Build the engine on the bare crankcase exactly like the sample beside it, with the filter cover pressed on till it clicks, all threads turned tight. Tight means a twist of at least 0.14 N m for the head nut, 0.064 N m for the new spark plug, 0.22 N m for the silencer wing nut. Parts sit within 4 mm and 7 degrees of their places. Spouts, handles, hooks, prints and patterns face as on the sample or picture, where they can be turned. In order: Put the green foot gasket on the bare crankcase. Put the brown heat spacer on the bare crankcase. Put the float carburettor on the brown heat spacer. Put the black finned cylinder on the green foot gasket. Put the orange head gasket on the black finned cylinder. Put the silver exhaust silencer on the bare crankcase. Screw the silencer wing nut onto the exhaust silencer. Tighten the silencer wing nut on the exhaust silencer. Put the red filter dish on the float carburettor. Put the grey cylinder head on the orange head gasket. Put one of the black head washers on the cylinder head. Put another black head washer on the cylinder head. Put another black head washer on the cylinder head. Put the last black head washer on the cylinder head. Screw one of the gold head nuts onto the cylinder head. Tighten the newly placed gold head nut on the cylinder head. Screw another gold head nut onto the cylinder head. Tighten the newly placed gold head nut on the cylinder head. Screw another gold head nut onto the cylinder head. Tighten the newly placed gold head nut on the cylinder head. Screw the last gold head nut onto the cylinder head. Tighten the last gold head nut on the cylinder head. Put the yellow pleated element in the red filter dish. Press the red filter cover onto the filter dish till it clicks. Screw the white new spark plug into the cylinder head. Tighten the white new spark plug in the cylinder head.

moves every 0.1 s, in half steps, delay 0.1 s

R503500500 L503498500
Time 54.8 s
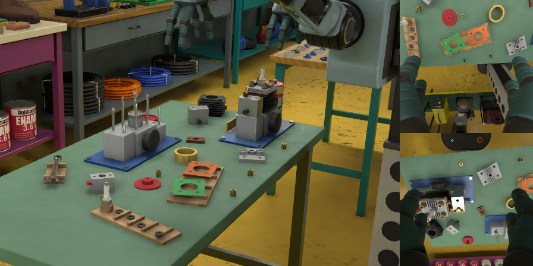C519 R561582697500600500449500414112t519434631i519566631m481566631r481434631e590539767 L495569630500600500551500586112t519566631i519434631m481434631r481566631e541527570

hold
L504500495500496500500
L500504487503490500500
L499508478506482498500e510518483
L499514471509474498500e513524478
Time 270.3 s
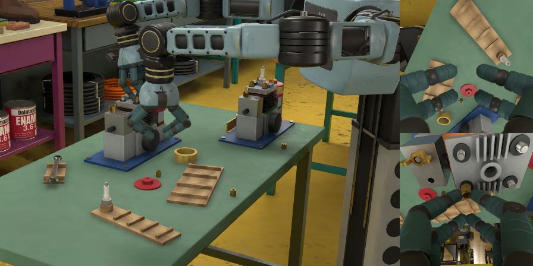C519 R462617672525596485554499584008t518488631i519512631m481506629r481494628e509560728 L481616573500600500401500486019t519518609i519482609m481482609r481518609e550553540

R505488506500442500500t500498500i500502500m500502500r500498500e489488471
R508488511500400500500t500496500i500504500m500504500r500496500
R507490517500368500500
R505494516500354500500m500504501r500495501
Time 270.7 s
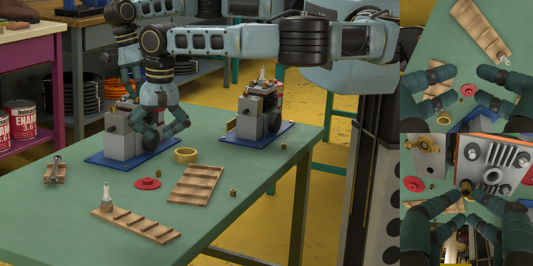C519 R463615674529596497510500599015t518484631i519516631m481510629r481491629e507559723 L481616573500600500401500486019t519518609i519482609m481482609r481518609e550553540

R500498517500350500500m500505502r500494502e489490461
R495498516502350499500m500506502r500494502e494486472
R492498516502350499500i500501500e497488485
R490498513502350499500t500499500m500504501r500497501e499486496
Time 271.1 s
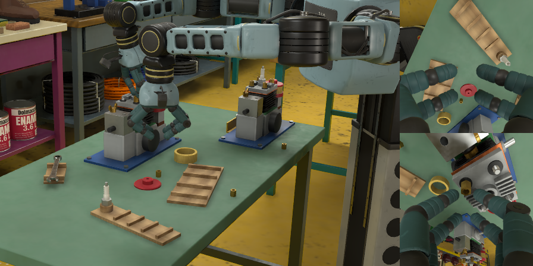C519 R462615676523596518439500579017t518483631i519517631m481514630r481486630e506558719 L481616573500600500401500486019t519518609i519482609m481482609r481518609e550553540

R486498511500350500500r500498501
R483498507500350500500
R483498500500350500500
R483498497502350499500r500499500e512490536
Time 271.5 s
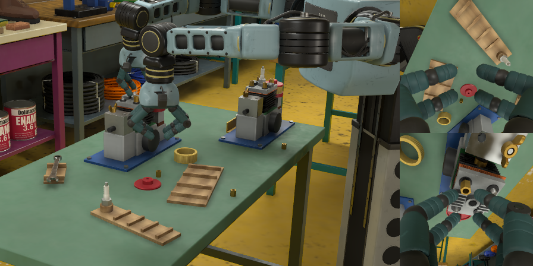C519 R459615678501596529400499504019t518482631i519517631m481517631r481483631e506555721 L481616573500600500401500486019t519518609i519482609m481482609r481518609e550553540

R485500493502350499500e514488539
R487500490502350499500e518494549
R492500486500350500500e522500553
R494498485500350500500e524502552
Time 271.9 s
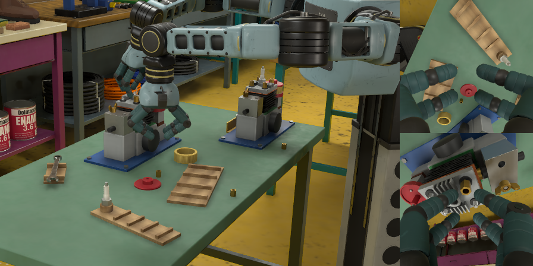C519 R455615677478596520433500426019t518482631i519518631m481517631r481483631e509554728 L481616573500600500401500486019t519518609i519482609m481482609r481518609e550553540

R497498482500350500500e525506551
R501498482500350500500e522506541
R504498482500350500500
R508498484500350500500
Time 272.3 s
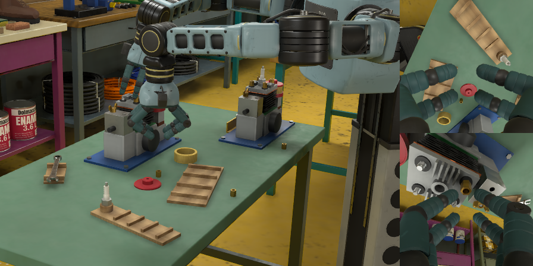C519 R454615673471596497513500401019t518482631i519518631m481517631r481483631e513554737 L481616573500600500401500486019t519518609i519482609m481482609r481518609e550553540

R511496484500350500500
R515498487500350500500e500514503
R518506491500350500500e494516495
R519510496498358501500e488514484
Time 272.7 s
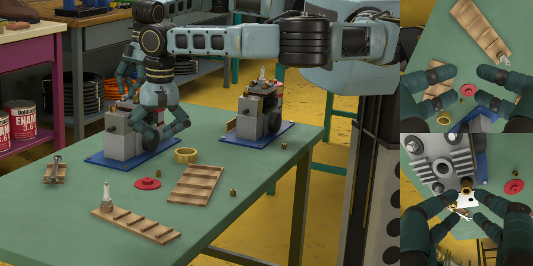C519 R456615670485596476584500446019t518482631i519518631m481517631r481483631e516557741 L481616573500600500401500486019t519518609i519482609m481482609r481518609e550553540

R516512498498398501500e488512484
R509504498498444501500
hold
hold
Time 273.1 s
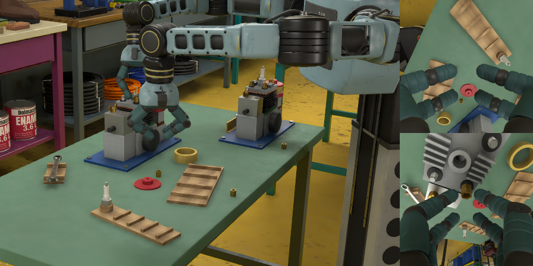C519 R458617670500596471600500498019t518482631i519518631m481517631r481483631e514558739 L481616573500600500401500486019t519518609i519482609m481482609r481518609e550553540

hold
hold
Rt500505500i500494500m500495500r500505500
hold
Rt500505500m500495500r500505500
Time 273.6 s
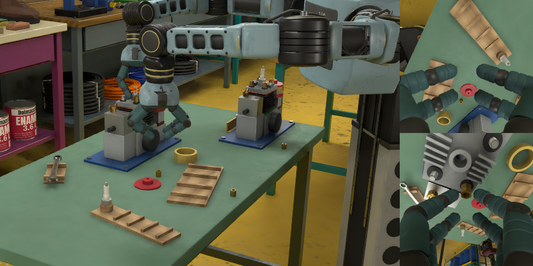C519 R458617670500596471600500499015t518484631i519516631m481515631r481484631e514558739 L481616573500600500401500486019t519518609i519482609m481482609r481518609e550553540

R503498500500502500500t500503499i500496498m500497499r500504499
R501500502500504500500t500505498i500491496m500493497r500507497
R501500502500512500500t500508496i500487494m500489495r500511495
R496498501500552500500r500510495
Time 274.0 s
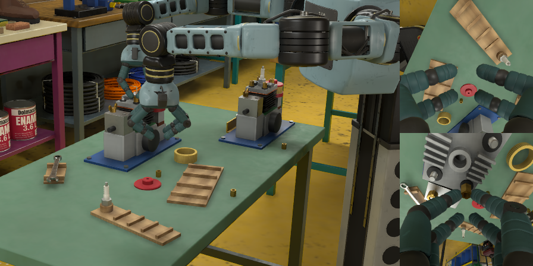C519 R458617670499596471600500497009t518487631i519513631m481510630r481490630e514558739 L481616573500600500401500486019t519518609i519482609m481482609r481518609e550553540

R491498502500596500500t500508497i500486495m500492497r500508497
R486498505500630500500e507486510
R487498510500646503500e501484502
R490498513500650503500e494482489
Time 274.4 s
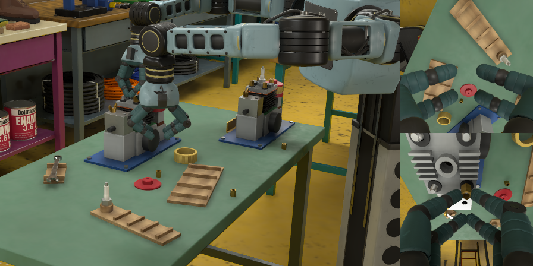C519 R456617671482596478578500438008t518488630i519512631m481506628r481494629e516557741 L481616573500600500401500486019t519518609i519482609m481482609r481518609e550553540

R491498514498652501500
R495498516498652501500
R497498520498652501500
R503498520498652501500
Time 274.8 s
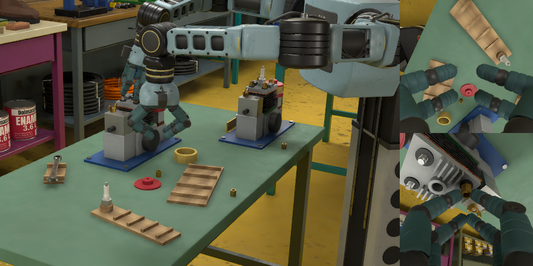C519 R454617673471596496513500401008t518488631i519512631m481506629r481494629e514555739 L481616573500600500401500486019t519518609i519482609m481482609r481518609e550554540

R506498518500652500500e472496446
R510498517501652502500e472494439
R513498515501652502500e474496437
R518500511501652502500e478506444
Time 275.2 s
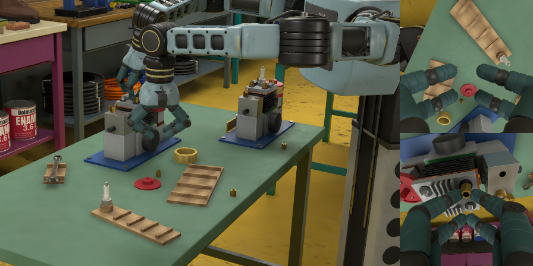C519 R456617677481596522425500434008t518488631i519512631m481506629r481494629e509554728 L481616573500600500401500486019t519518609i519482609m481482609r481518609e550553540

R519498509500652500500e482512449
R521500505500650500500e486514453
R521500502500650500500e490516463
R522498496501650502500
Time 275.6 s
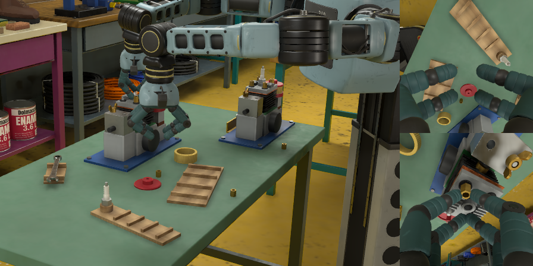C519 R459617678505596529401500516008t518488631i519512631m481506629r481494629e506556721 L481616573500600500401500486019t519518609i519482609m481482609r481518609e550553540

R520498493501650502500
R517500490501652502500e497512492
R515500487500652500500e501508504
R511498484500652500500
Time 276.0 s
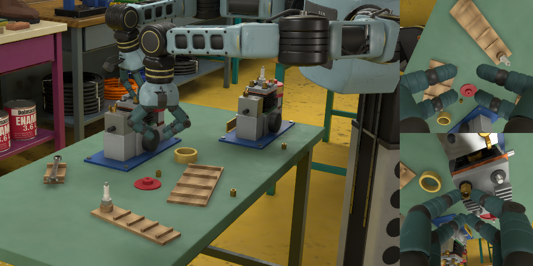C519 R462617676523596518440500580008t518488631i519512631m481506629r481494629e506558719 L481616573500600500401500486019t519518609i519482609m481482609r481518609e550553540

R507498482500650500500
R503498483500650500500
R498500484500642500500
R497498490500602500500
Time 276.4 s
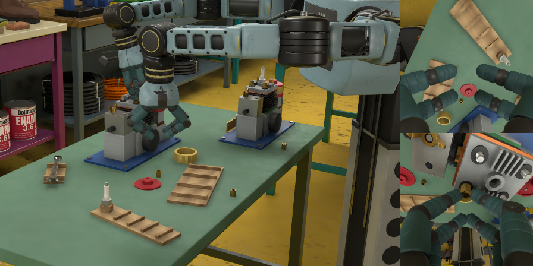C519 R463617673528596494523500597008t518488631i519512631m481506629r481494629e507560723 L481616573500600500401500486019t519518609i519482609m481482609r481518609e550553540

R498498494500556500500
Re502496503
hold
hold
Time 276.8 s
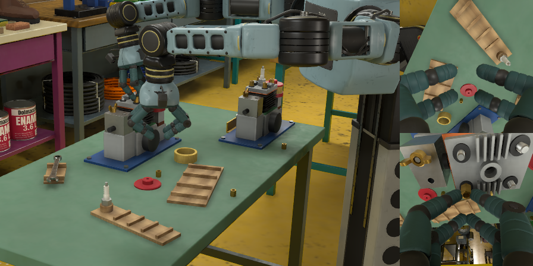C519 R462617672524596485554500584008t518488631i519512631m481506629r481494629e509561728 L481616573500600500401500486019t519518609i519482609m481482609r481518609e550553540

hold
Lt500502503i500498503m500498503r500502503
Lt500511514i500488514m500488514r500512514
Lt500527521i500470522m500471522r500529522
Lt500538519i500459519m500459519r500541519
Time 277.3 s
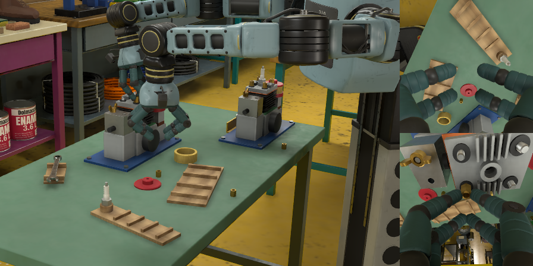C519 R462617672524596485554500584008t518488631i519512631m481506629r481494629e509560728 L481616573500600500401500486025t519521613i519480612m481480613r481520612e550552540

Lt500537510i500463511m500463511r500537511
Lt500523502
Lt500511499i500488499m500488499r500512499
Li500495499r500505499
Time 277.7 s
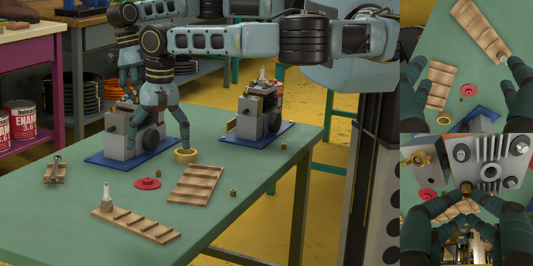C519 R462617672524596485554500584008t518488631i519512631m481506629r481494629e509560728 L481616573500600500401500486108t519563632i519439632m481439632r481561632e550552540

Rm500494497r500506497
R503496500500498500500t500504499i500493497m500498499r500502499 L504500502t500488500i500512500m500511500r500488500
R503494500500492500500t500499500i500499500m500501500r500499500 L509502506m500512500
R505490504500464500500t500498500i500502500m500503500r500497500 L513506510503500500500t500489500i500512500m500512500r500488500
